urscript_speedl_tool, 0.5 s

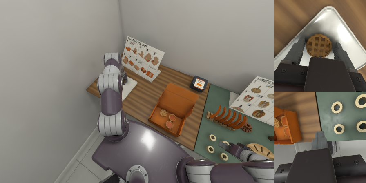R 483 667 62, -9 88 47, 82 33 -46, 0. L -146 817 645, -2 97 25, 100 1 7, 73. Base. Camera 838, 0 84 54, 100 0 0

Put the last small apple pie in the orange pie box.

speedl(in_tool([0.000, 0.000, 0.000, 0.00, 0.00, 0.00]), a=5) # right
rq_move(255) # right
speedl(in_tool([0.001, 0.000, 0.000, 0.00, 0.00, 0.00]), a=5) # left
rq_move(73) # left
set_base([0.000, 0.000, 0.000])
